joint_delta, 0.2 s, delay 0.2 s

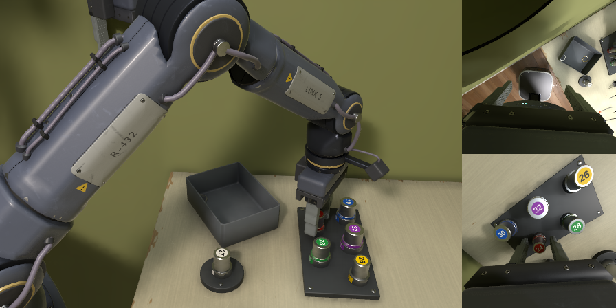R joints 7 44 -15 77 -11 55 73, 546 -359 37, 0 0 -100, -99 -11 0, 44. L joints -38 33 -1 72 -15 87 40, 446 -11 286, 0 0 -100, 0 -100 0, 110. Torso joints 470. Camera -46 -632 586, 66 52 -54, 62 -78 0

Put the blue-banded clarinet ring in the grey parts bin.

R497492499499500509499506 L500500500500500500500500
